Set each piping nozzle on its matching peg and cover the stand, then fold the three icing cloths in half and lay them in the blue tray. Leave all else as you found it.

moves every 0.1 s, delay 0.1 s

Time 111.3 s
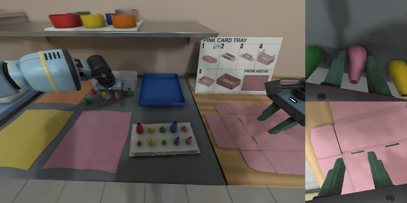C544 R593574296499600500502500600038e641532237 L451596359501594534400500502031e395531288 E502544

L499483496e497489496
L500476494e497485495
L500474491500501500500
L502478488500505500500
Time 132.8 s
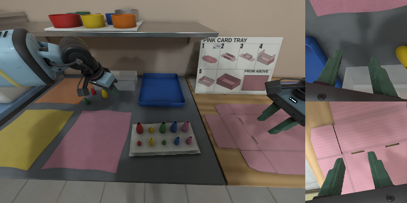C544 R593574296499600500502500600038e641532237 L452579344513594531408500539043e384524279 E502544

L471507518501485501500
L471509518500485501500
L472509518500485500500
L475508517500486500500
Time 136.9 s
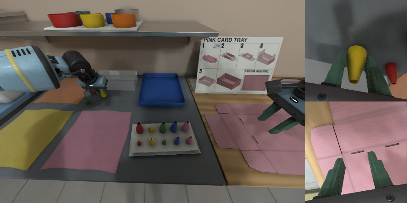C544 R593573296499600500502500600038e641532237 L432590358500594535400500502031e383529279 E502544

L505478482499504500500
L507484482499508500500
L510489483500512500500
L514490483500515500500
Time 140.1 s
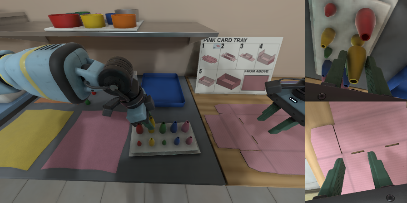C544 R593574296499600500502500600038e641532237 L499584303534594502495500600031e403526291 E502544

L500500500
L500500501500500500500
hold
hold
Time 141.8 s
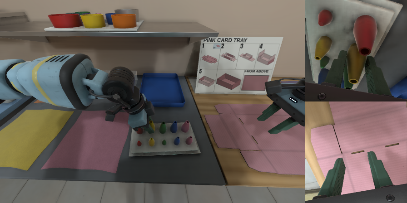C544 R593574296499600500502500600038e641532237 L499590303534594502496500600031e403529292 E502544

L500506500
L500505500
L500504500
hold
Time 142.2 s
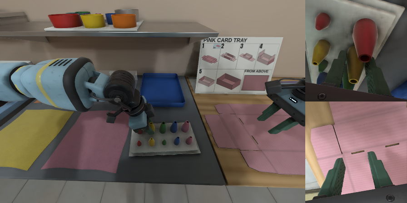C544 R593574296499600500502500600038e641532237 L499592303534594502496500600031e403531292 E502544

hold
L500500500
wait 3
L500500500500500500512
hold
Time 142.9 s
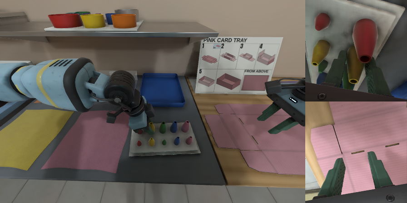C544 R593574296499600500502500600038e641532237 L499592303534594502496500600039e404531292 E502544

hold
hold
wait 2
L500491500
L500482500
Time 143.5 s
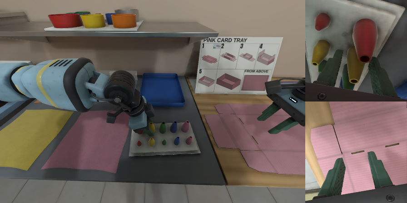C544 R593574296499600500502500600038e641532237 L499590303534594501496500600043e403530292 E502544

L499474500
L498470500500499500500
L496478501500495500500
L493489503500490500500
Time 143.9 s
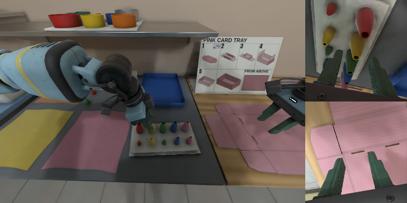C544 R593574296499600500502500600038e641532237 L498579303534594503493500600043e402525291 E502544

L488496506499487500500
L482497509499486500500e485494491
L475497512500485500500e481494488
L471498514500485500500
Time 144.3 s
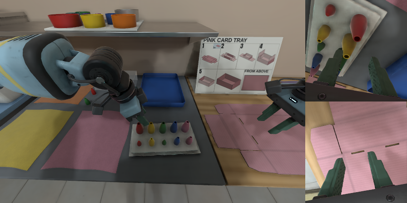C544 R593574296499600500502500600038e641532237 L490578307532594510471500596043e396522287 E502544

L468498515500485500500
L465499516500485500500
L463499517500485500500
L463499518500485500500e479501483
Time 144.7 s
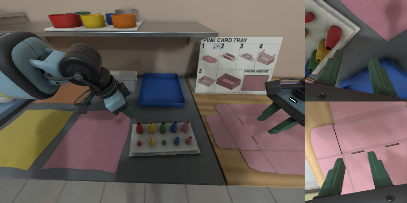C544 R593574296499600500502500600038e641532237 L475577314530594517450500587043e385524280 E502544

L463500518500485500500e481500483
L463499517500485500500
L466500516500485501500
L468500515500485501500
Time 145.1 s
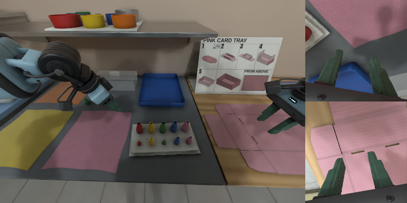C544 R593574296499600500502500600038e642532237 L459577322525594523431500573043e377525272 E502544

L469501514500485500500
L469502514500485500500
L470504514500485500500
L470505514500484500500e492501490
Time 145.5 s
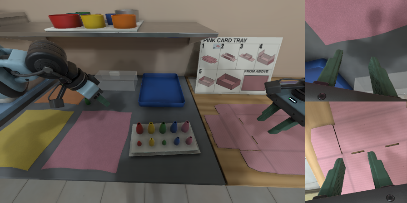C544 R593574296499600500502500600038e641532237 L446578329519594528416500555043e372527267 E502544

L470505513500485500500
L470505513500485500500
L470507513500485501500
L469508513500485501500
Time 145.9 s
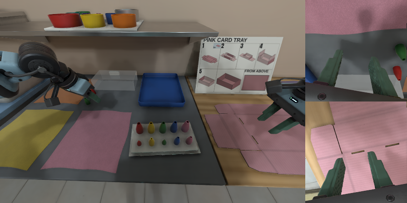C544 R593573296499600500502500600038e641532237 L432580335511594532406500534043e369528264 E502544

L469509513500485500500
L469509513500485500500
L473509512500486500500
L477508510500488500500e498500497
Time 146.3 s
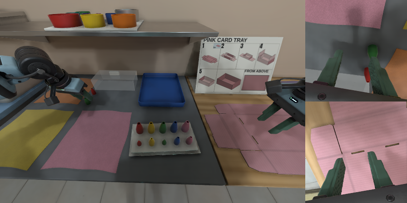C544 R593573296499600500502500600038e641532237 L419584340504594533401500512043e367531262 E502544

L482506507500492500500
L487503505501494501500
L494502503
L499500501500499500500
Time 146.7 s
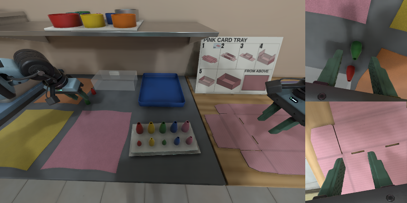C544 R593573296499600500502500600038e641532237 L413586343500594534400500502043e367531261 E502544

hold
hold
L500503501500500500495
L500506502
L500509504
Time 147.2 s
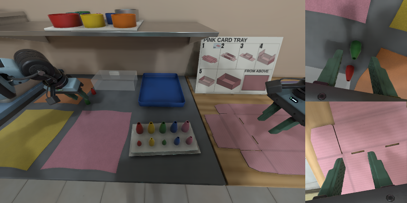C544 R593573296499600500502500600038e641532237 L413587343501594534400500502038e367531262 E502544

L500511505
L500513505
L500513505
L501512505
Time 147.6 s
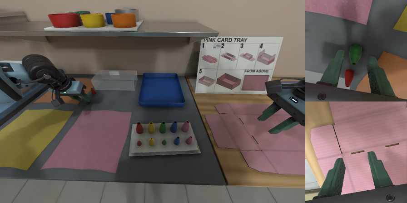C544 R593573296499600500502500600038e641532237 L414591345501594534400500502038e368533263 E502544

L501511504
L500508503
L500506502
hold
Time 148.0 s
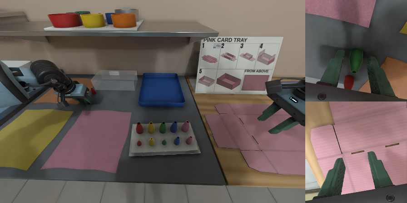C544 R593573296499600500502500600038e641532237 L414596347501594534400500502038e369534265 E502544

hold
hold
L499500500500500500495
hold
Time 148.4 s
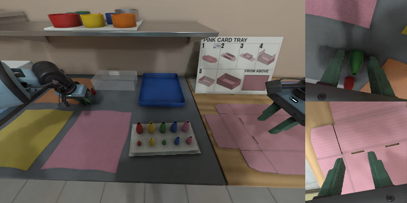C544 R593573296499600500502500600038e641532237 L414596347501594534400500502033e369535265 E502544

L500500500500500500495
hold
L500500500500500500495
hold
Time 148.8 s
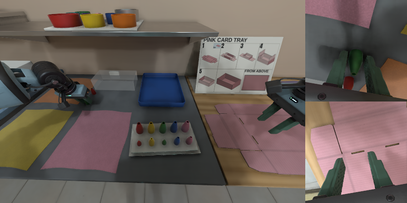C544 R593573296499600500502500600038e641532237 L414596347501594534400500502023e369535265 E502544

L500500500500500500495
hold
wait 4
L500492497
L501484494
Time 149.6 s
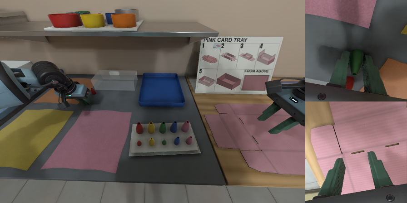C544 R593573296499600500502500600038e641532237 L414596347501594534400500502022e368534264 E502544

L503477490
L506475487500501500500e497489493
L509479486500505500500
L513485486499510500500
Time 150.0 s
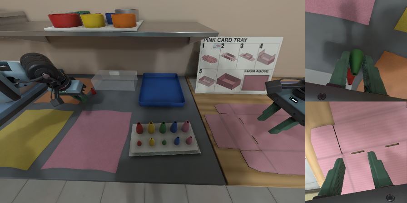C544 R593574296499600500502500600038e641532237 L416586342501594535400500504022e367531261 E502544

L518490486499514500500
L523490485500515500500
L528491485500515500500
L532492485500515500500
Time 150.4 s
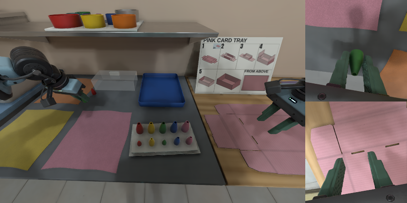C544 R593574296499600500502500600038e641532237 L424581335508594533403500524022e367530261 E502544

L534494485500515500500
L536494485500516500500e508492509
L538495485500516500500
L540495485500515500500
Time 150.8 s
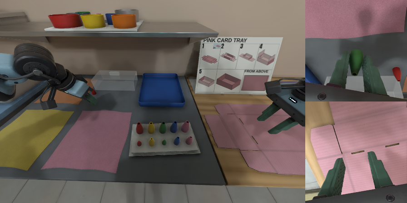C544 R593573296499600500502500600038e641532237 L439578329515594530412499547022e370527265 E502544

L539497485500515499500
L538498484499515499500
L536498484500515500500e515494515
L536499483500516500500e515492514
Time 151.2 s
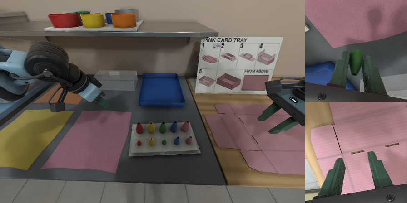C544 R593573296499600500502500600038e641532237 L456577321522594526424500566022e376525272 E502544

L535499482500515500500
L535500481500515500500
L536500481500515499500
L537500480500515499500
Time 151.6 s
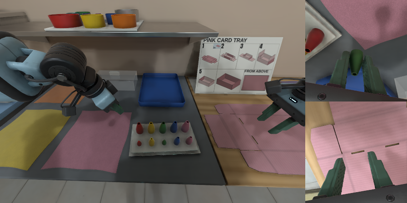C544 R593574296499600500502500600038e641532237 L472577313527594520442500581022e384523278 E502544

L537500479500515500500e525495517
L537500479500515500500e526493516
L536500479500515500500e527496516
L535500480500515500500e527497515
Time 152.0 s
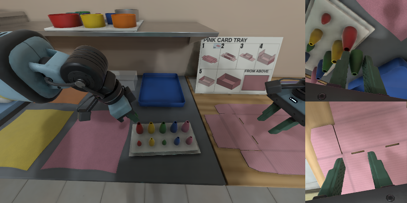C544 R593573296499600500502500600038e641532237 L488577304531594513462500593022e396521286 E502544

L533500481500515500500e527499514
L531500482500515500500e526498512
L528500484500515499500
L524501486500514499500
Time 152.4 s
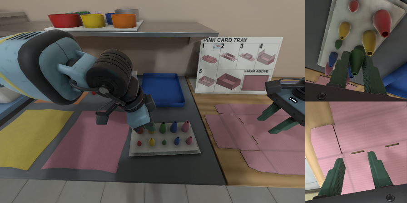C544 R593574296499600500502500600038e641532237 L503577295533594505485500599022e408520291 E502544

L518508488499509500500
L513515492
L509518495
L506515497
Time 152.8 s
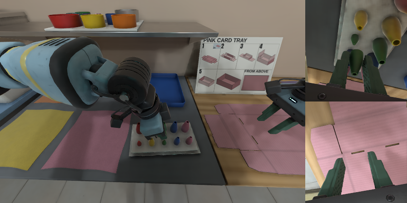C544 R593574296499600500502500600038e641532237 L510582291534594501496501600022e414523294 E502544

L503508499
hold
hold
L499500500
L499502500
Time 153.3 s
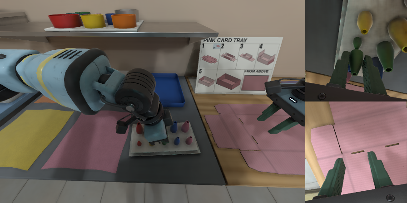C544 R593574296499600500502500600038e641532237 L511585290534594501496500600022e415524295 E502544

L500503500
L500504500
L500505500
L500506500
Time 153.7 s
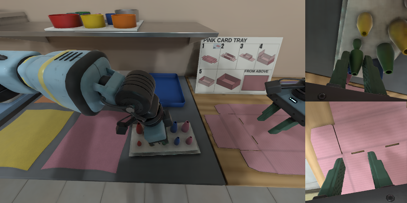C544 R593574296499600500502500600038e641532237 L511586290534594501496500600022e415525295 E502544

L500506500
L500505500
L500505500
L500506500
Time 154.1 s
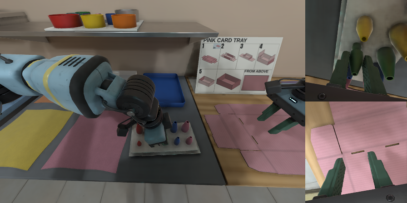C544 R593574296499600500502500600038e641532237 L511588290534594501496500600022e415526296 E502544

L500506500
L500506500
L500506500
L500506500501500500500
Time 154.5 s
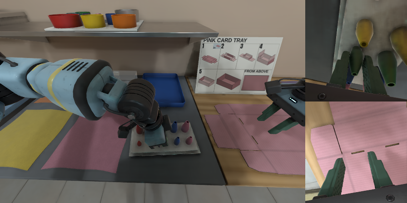C544 R593574296499600500502500600038e641532237 L511591290534594501496501600022e415528296 E502544

L500504500
L500503501
L500502501
L500500500
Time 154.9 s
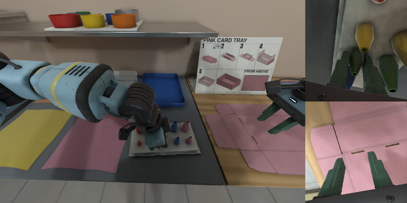C544 R593574296499600500502500600038e641532237 L511593290534594501496500600022e415529296 E502544

hold
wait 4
L500500500500500500512
hold
hold
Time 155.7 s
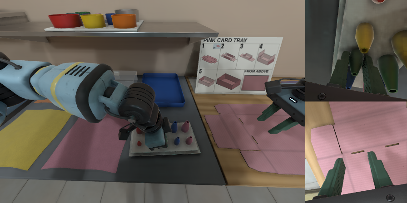C544 R593574296499600500502500600038e641532237 L511593290534594502496500600032e416529296 E502544

hold
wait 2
L500490500
L500480500
L499471500
